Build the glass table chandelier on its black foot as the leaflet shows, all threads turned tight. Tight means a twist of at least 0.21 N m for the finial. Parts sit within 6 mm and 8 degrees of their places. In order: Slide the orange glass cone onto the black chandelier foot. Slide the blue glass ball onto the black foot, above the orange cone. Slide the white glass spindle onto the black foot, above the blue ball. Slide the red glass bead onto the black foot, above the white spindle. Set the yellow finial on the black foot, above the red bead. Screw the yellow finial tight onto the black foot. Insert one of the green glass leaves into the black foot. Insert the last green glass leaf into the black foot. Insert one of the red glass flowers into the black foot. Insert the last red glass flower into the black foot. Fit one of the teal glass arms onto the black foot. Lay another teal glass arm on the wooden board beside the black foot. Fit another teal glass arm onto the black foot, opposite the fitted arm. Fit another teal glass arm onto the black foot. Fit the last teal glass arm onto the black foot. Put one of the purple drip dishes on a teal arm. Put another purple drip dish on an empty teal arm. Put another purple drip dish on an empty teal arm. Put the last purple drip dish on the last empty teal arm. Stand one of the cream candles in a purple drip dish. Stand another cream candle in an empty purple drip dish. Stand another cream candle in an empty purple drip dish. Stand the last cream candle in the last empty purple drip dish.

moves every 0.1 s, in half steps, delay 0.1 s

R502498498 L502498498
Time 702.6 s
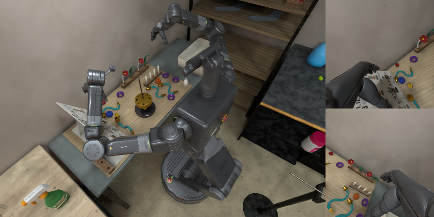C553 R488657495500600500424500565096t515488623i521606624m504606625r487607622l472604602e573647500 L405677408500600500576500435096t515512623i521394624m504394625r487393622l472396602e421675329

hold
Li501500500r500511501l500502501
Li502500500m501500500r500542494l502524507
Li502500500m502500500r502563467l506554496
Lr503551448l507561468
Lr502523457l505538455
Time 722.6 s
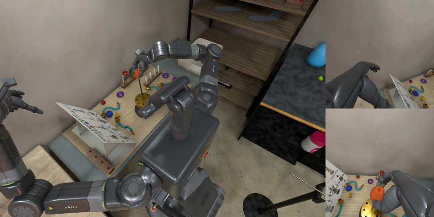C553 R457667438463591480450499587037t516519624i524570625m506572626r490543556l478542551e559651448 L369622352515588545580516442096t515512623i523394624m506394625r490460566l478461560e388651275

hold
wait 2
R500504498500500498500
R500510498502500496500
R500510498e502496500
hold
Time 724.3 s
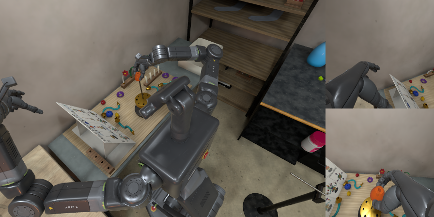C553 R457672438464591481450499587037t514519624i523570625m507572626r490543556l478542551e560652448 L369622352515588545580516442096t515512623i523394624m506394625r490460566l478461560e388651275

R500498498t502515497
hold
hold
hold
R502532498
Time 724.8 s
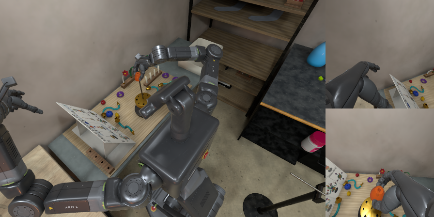C553 R457672438464591481450499587037t515519624i523570625m507572625r490543556l478542551e559652448 L369622352515588545580516442096t515512623i523394624m506394625r490460566l478461560e388651275

R502568498
R502588498
R502586498
R502586498
R502586498
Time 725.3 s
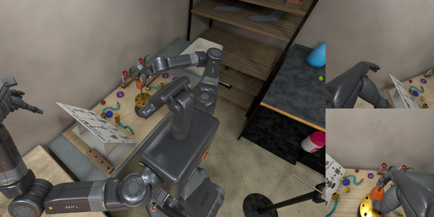C553 R457693438464591480450499587037t515519624i523570625m507572625r490543556l478542551e563658448 L369622352515588545580516442096t515512623i523394624m506394625r490460566l478461560e388651275

R502584498
R502584498e500520498
R502580498e498516500
R502572498
R500550498
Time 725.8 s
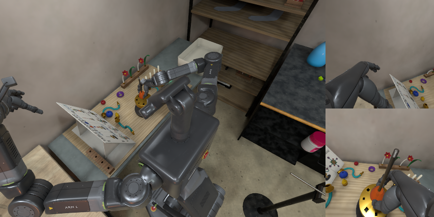C553 R457715438464591480450499587037t515519624i523570625m507572625r490543556l478542551e563664447 L369623352515588545580516442096t515512623i523394624m506394625r490460566l478461560e388651276

R500528498
R502510498
R502502498
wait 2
Rt500508499i500497500m500496499
R502496500t499500500i500499500m500499500
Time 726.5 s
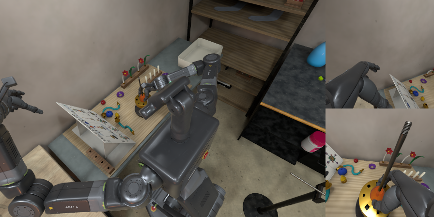C553 R457719438464591480450499587037t515519624i523570625m507572625r490543556l478542551e562665447 L369622352515588545580516442096t515512623i523394624m506394625r490460566l478461560e388651276

R502494500t500499500i500501500m500501500
R504492500t500499500i500502500m500502500
R508480502t500499500i500503500
R514464505t500497500i500503500m500503500
R518444507t500492500i500510500m500508500r500499504l500499503
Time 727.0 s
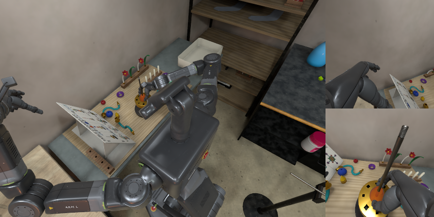C553 R458717439464591481450499587042t515516625i524572626m507574626r490543556l478542551e564664447 L369623352515588545580516442096t515512623i523394624m506394625r490460566l478461560e388651276

R516430505t500490500i500514500m500512500
R502414496t500493500r500498507l501498506
R491398490
R481390483500500500500r500500503l500500503
R477392481500502500500r500500502l500500502e457468514
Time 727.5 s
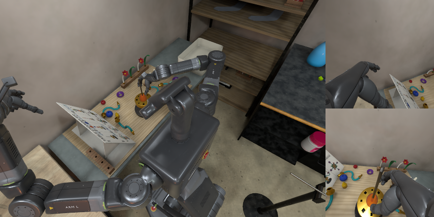C553 R458693438464591481450499587065t515507625i524587626m507586626r490541563l478539557e564658447 L369622352515588545580516442096t515512623i523394624m506394625r490460566l478461560e388651276

R467404476502502500500r500500502e441466517
R457418472502504500500e425468516 Le502498498
R442452463502504500500r500500502l501500501e407478515
R428482456502504500500e395486511
R418512452500504502500e392494504
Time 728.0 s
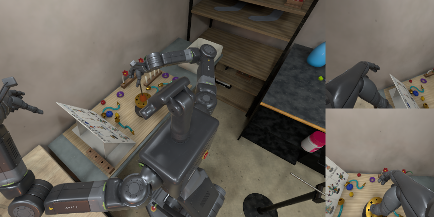C553 R447676431463591483453498588065t515507625i524587626m507586626r490541566l479539559e543651451 L369622352515588544580516442096t515512623i523394624m506394625r490460566l478461560e388650275

R414542454500504502500
R418558458500506502500
R424568462500506502500
R429574472500506502500
R433582483500506502500e431536482
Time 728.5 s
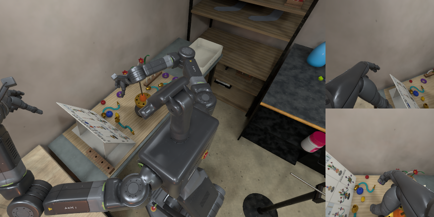C553 R424691420462591485457498590065t515507625i524587626m507586626r490541566l479539559e518657449 L369623352515588545580516442096t515512623i523394624m506394625r490460566l478461560e388651275

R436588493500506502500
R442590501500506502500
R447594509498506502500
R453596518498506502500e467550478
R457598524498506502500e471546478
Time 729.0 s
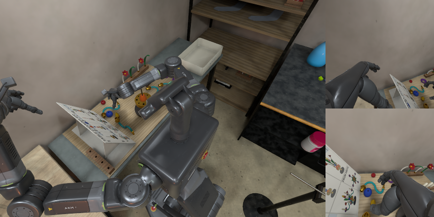C553 R408716420461591485462499593065t515507625i524587626m507586626r490541566l479539559e505669443 L369623352515588545580516442096t515512623i523394624m506394625r490460566l478461560e388651275

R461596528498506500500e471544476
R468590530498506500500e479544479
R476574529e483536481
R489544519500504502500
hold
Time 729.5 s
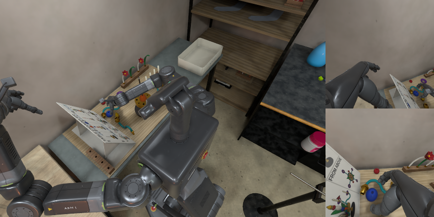C553 R399737427460591486466500594065t515507625i524587626m507586626r490541566l479539559e500679438 L369623352515588545580516442096t515512623i523394624m506394625r490460566l478461560e388651275

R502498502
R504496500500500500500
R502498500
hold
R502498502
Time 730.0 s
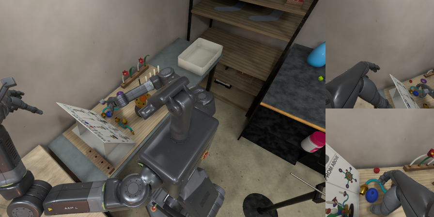C553 R399737427460591486467500594065t515507625i524587626m507586626r490541566l479539559e500679438 L369622352515588545580516442096t515512623i523394624m506394625r490460566l478461560e388651275

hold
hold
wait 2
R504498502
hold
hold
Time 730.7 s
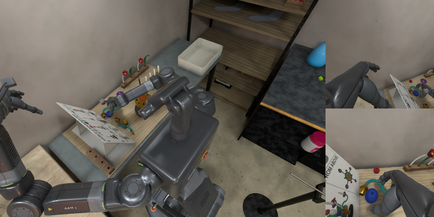C553 R399737427460591486467500594065t515507625i524587626m507586626r490541566l479539559e500679438 L369623352515588545580516442096t515512623i523394624m506394625r490460566l478461560e388651275

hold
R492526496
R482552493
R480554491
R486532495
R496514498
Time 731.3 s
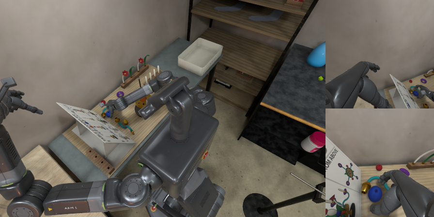C553 R396746426460591486467500594065t515507625i524587626m507586626r490541566l479539559e497684434 L369623352515588545580516442096t515512623i523394624m506394625r490460566l478461560e388651275

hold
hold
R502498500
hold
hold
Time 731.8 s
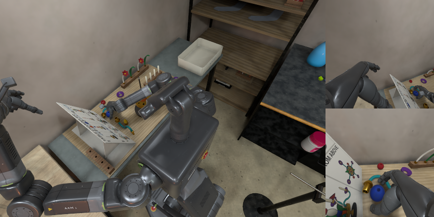C553 R395747426460591486467500594065t515507625i524587626m507586626r490541566l479539559e496685434 L369622352515588545580516442096t515512623i523394624m506394625r490460566l478461560e388651275

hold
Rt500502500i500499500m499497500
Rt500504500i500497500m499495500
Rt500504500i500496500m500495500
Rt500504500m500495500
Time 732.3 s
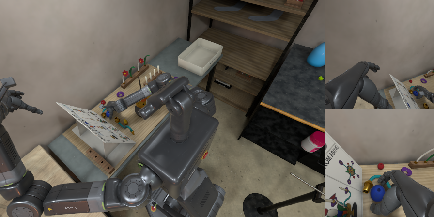C553 R395747426460591486467500594059t515510625i524584626m506582626r490541566l479539559e496685434 L369623352515588545580516442096t515512623i523394624m506394625r490460566l478461560e388651275

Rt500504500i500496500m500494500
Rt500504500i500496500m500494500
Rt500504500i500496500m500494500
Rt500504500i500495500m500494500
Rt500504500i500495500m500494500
